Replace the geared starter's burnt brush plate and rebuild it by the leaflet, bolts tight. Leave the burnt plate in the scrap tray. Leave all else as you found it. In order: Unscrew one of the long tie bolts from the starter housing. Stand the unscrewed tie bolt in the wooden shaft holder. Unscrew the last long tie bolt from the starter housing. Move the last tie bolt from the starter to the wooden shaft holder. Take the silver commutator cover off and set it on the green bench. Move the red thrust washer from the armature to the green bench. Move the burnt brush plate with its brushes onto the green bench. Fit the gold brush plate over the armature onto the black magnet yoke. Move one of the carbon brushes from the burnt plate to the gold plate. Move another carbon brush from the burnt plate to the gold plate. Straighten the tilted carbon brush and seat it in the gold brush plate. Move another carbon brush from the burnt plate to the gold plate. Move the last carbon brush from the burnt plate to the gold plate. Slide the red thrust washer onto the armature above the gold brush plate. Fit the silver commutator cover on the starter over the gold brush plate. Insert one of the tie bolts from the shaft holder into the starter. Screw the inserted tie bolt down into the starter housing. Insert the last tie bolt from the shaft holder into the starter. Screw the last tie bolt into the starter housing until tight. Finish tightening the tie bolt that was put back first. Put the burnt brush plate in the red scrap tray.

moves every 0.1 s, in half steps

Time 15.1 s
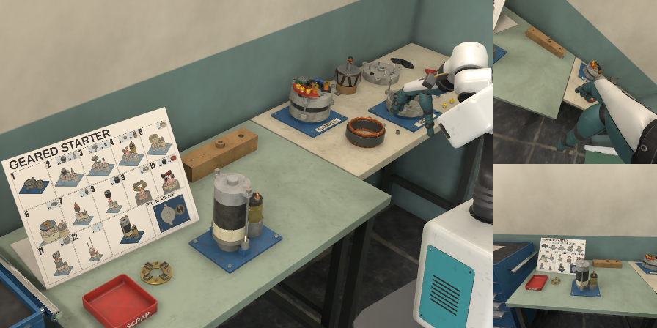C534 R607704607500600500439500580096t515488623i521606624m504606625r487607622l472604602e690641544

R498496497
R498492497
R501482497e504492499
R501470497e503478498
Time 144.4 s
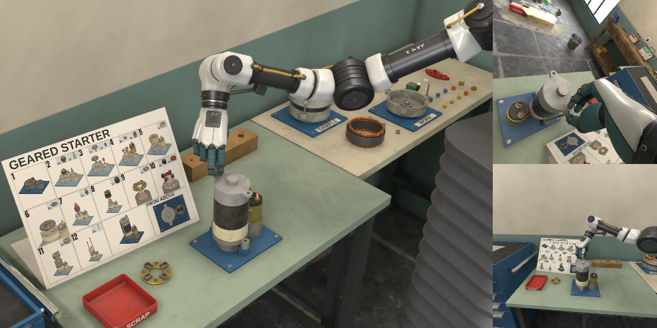C534 R491724578499600500490500400011t516534624i524560625m506560625r490542556l478542551e569682608

R504498499499564498500i500501500
R504496499499586498500
R506496498500600500500
R506496498500602500500t500501500
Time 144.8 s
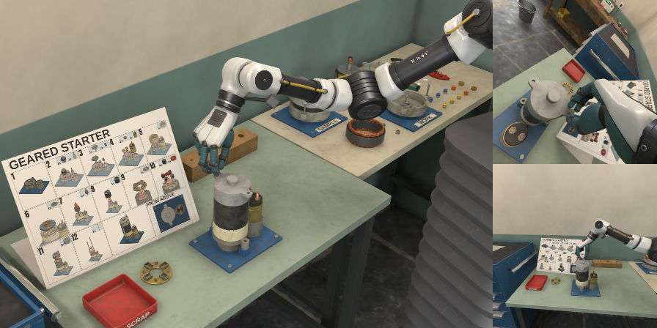C534 R491724579500600501436500423012t516534624i524560625m506561625r490542556l478542551e579693616

R505496497498606501500t500499500r500500501
R502496496500608500500i500501500m500501500r500500503l500499502
R502498496500612500500t499498500r500499503l500498506
R502498496500612500500m501501500r500498507
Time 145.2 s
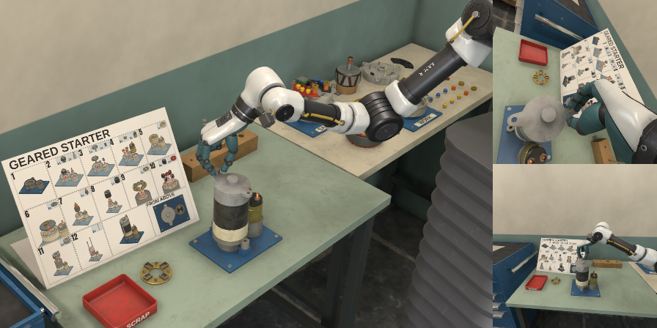C534 R492724578500600499401500489014t516533624i524561625m506561625r490542559l478540555e587702607

R502498499502614499500l500499502
R502496499502612499500i499500500l501500502
R502496496502612499500r500500502
R502496496502614499500r500500502l501499502
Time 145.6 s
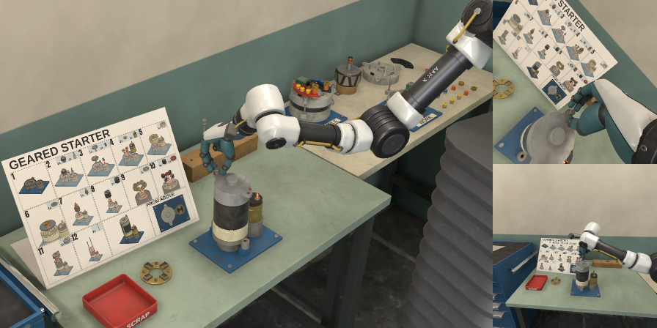C534 R491724578499600499422500562014t515532624i523561625m507562625r490540565l479539558e586701587

R502496496503612498500l500500502
R503496498503608498500
R503494498502596499500l500500501
R503494498500584500500
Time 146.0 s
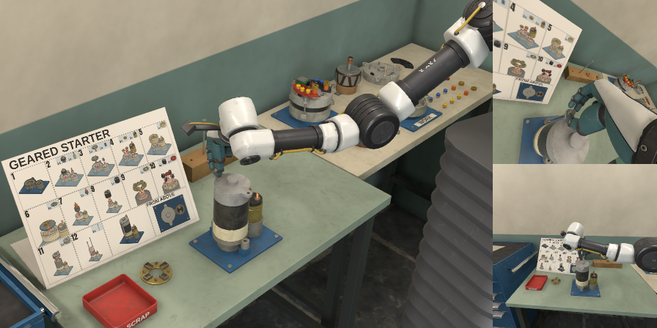C534 R491724578499600500482500598014t515532624i523561625m507562625r490540566l479539559e576686574

R504494499500560500500
hold
R503494501500508500500
R504496499
